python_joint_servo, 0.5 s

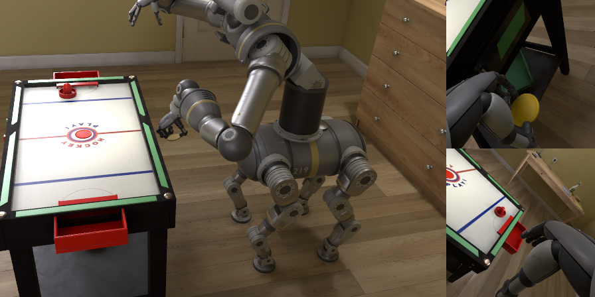R joints 124 58 -31 142 -101 115 -112, 596 -208 946, 0 0 -100, 100 0 0, 81, tips 13 -10 103, 18 89 104, 3 90 105, -11 90 102, -24 88 86. L joints 100 52 -76 140 41 -84 61, 551 102 650, -27 8 -96, -88 38 28, 28, tips 13 -12 91, 13 -67 91, 6 -38 54, -8 -35 48, -18 -34 44. Torso joints 13. Camera 853 1475 1533, -28 -79 -54, -96 28 8
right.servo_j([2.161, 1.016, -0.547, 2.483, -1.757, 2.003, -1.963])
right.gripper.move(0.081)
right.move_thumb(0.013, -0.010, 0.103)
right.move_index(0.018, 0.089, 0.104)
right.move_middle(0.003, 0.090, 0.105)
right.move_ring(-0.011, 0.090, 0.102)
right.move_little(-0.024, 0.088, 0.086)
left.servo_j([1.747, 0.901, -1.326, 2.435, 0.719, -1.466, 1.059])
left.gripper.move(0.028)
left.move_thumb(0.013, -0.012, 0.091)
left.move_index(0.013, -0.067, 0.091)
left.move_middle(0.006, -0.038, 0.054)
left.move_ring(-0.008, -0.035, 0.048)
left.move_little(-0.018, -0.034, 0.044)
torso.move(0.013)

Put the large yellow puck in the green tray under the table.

right.servo_j([2.156, 1.017, -0.549, 2.484, -1.761, 2.001, -1.964])
left.servo_j([1.391, 0.994, -1.408, 2.240, 0.072, -1.045, 1.274])
left.gripper.move(0.013)
left.move_thumb(0.013, -0.016, 0.090)
left.move_index(0.014, -0.061, 0.090)
torso.move(0.014)
